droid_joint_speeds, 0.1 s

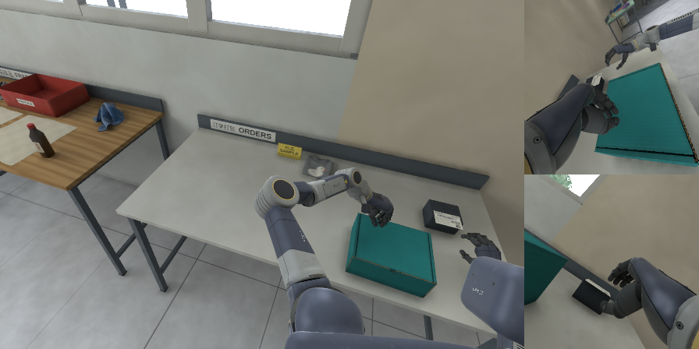R joints 45 22 -33 74 107 -30 -93, 652 -276 102, 82 23 -53, 51 14 85, 43, tips 14 17 125, 21 76 126, 4 76 126, -12 77 121, -28 79 109. L joints 31 102 -110 68 -29 47 124, 573 51 179, -2 -19 -98, -35 92 -17, 3, tips 15 -38 125, 21 -56 126, 4 -56 125, -13 -56 122, -27 -59 109. Torso joints 544. Base. Camera -137 276 923, 72 22 -66, 32 -95 4

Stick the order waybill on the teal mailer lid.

[0.09, -0.08, -0.03, 0.16, -0.09, -0.03, 0.08, 0.55, 0.000, 0.000, 0.000, 0.000, 0.000, 0.000, 0.000, 0.000, 0.000, 0.000, 0.000, 0.000, 0.000, 0.000, 0.000, 0.10, 0.09, 0.01, 0.21, 0.00, -0.10, 0.05, 0.96, 0.000, 0.000, 0.000, 0.000, 0.000, 0.000, 0.000, 0.000, 0.000, 0.000, 0.000, 0.000, 0.000, 0.000, 0.000, 0.000, 0.140, 0.000, 0.00]
